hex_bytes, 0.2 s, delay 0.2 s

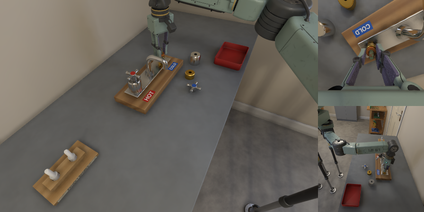R -4 396 632, 0 100 0, -84 0 -55, 25. Base. Camera 1243, -3 77 64, 100 3 0

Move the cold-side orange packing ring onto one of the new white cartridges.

7FF8026C2800800800D46800800800
